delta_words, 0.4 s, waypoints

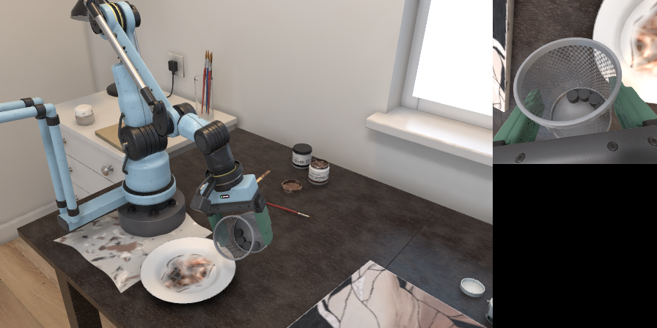R 0 547 684, 27 96 -9, -92 29 28, 82. Camera 641, 0 49 87, 100 0 0

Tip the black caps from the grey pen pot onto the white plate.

R left 13 down 5 away 14 tipaway 6 cw 8 tipleft 3 close 10
